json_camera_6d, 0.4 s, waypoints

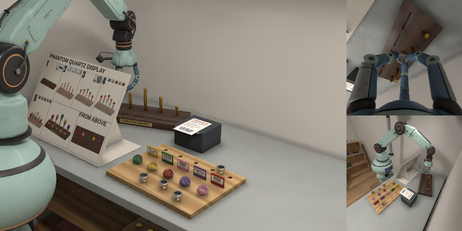R -181 -106 1715, 0 93 38, 33 -35 87, 18, tips 0 -22 145, 12 8 143, -12 8 143. Base. Camera 683, 1 -92 -38
{"arm": {"position": [-0.181, -0.106, 1.715], "rotation": [-0.943, -0.128, 0.306, 0.332, -0.354, 0.874], "gripper": 0.018, "thumb": [0.000, -0.022, 0.145], "index": [0.012, 0.008, 0.143], "middle": [-0.012, 0.008, 0.143]}, "base": [0.000, 0.000, 0.000]}

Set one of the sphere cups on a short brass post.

{"arm": {"position": [-0.225, -0.115, 1.768], "rotation": [-0.944, -0.131, 0.304, 0.331, -0.358, 0.873], "gripper": 0.004, "thumb": [0.000, 0.010, 0.124], "index": [-0.005, -0.014, 0.128], "middle": [0.006, -0.015, 0.127]}, "base": [0.000, 0.000, 0.000]}
